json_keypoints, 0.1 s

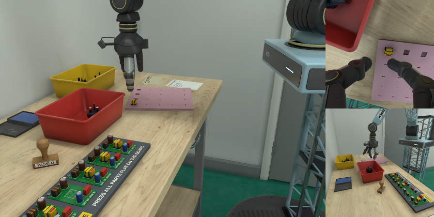R 645 -47 107, 0 -2 -100, 6 -100 2, 28, tips 0 -27 176, 30 122 159, 0 25 178, -30 124 157. Camera 507 962 431, 2 -92 -39, -100 -2 0
{"arm": {"points": [645.2, -43.9, 226.9, 643.8, -22.5, 106.4, 646.6, -70.6, 107.5], "thumb": [0.0, -26.9, 175.5], "index": [30.3, 122.2, 159.3], "middle": [0.0, 24.6, 178.0], "ring": [-30.3, 124.3, 156.9]}}

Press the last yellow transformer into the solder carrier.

{"arm": {"points": [640.0, -65.9, 201.8, 639.9, -45.5, 81.1, 639.7, -93.8, 82.6], "thumb": [0.0, -26.7, 175.3], "index": [30.3, 125.0, 156.4], "middle": [0.0, 24.7, 177.9], "ring": [-30.3, 124.0, 157.2]}}
